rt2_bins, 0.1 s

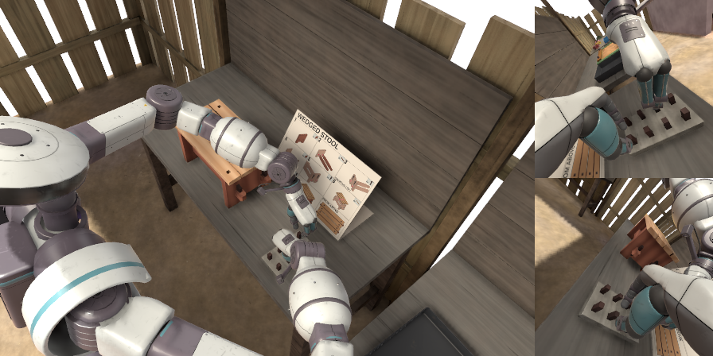R 568 -179 83, 23 0 -97, 12 99 2, 8, tips 22 38 153, 24 78 155, 9 54 93. L 660 -130 82, 0 -1 -100, -8 100 -1, 8, tips 22 -37 153, 23 -78 155, 8 -54 93. Base. Camera 123 -634 1323, 37 48 -79, 79 -62 0

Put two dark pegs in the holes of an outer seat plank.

0 128 128 124 128 128 128 236 128 128 128 128 128 128 128 128 128 128 128 123 128 128 128 237 128 128 128 128 128 128 128 128 128 128 128 128
